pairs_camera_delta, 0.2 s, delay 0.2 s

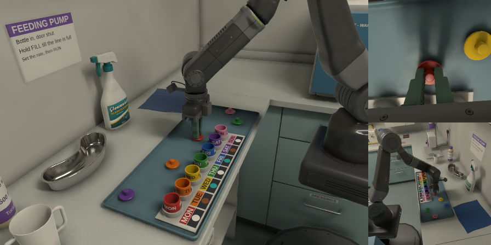R 42 35 884, 5 87 49, 44 -46 77, 13. Camera 1371, -5 -87 -49

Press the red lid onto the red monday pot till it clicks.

position x=-7 y=-15 z=-34 grip=-2
